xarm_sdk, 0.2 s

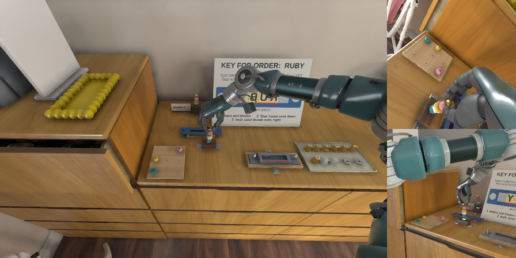R 558 -67 113, 2 0 -100, 0 100 0, 9, tips 15 34 124, 24 57 125, 6 60 125, -11 43 56, -22 42 51. Base. Head 0 46. Camera 135 -4 546, 70 0 -72, 0 -100 0
arm.set_servo_cartesian([557.7, -67.1, 113.1, 179.8, 1.0, -179.9])
arm.set_gripper_position(80)
arm.move_thumb(14.5, 34.3, 124.0)
arm.move_index(23.6, 56.7, 125.4)
arm.move_middle(5.6, 59.8, 125.2)
arm.move_ring(-10.6, 43.0, 56.2)
arm.move_little(-22.2, 42.0, 50.9)
base.move(0.0, 0.0, 0.0)
head.move(0.0, 45.7)

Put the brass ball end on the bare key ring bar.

arm.set_servo_cartesian([558.0, -67.5, 111.6, 180.3, 0.9, -179.4])
arm.set_gripper_position(0)
arm.move_thumb(14.5, 42.3, 122.0)
arm.move_index(22.7, 53.1, 124.5)
arm.move_middle(5.6, 55.8, 124.3)
arm.move_ring(-10.3, 43.1, 56.5)
arm.move_little(-21.6, 41.6, 51.2)
base.move(-0.1, 0.1, 0.0)
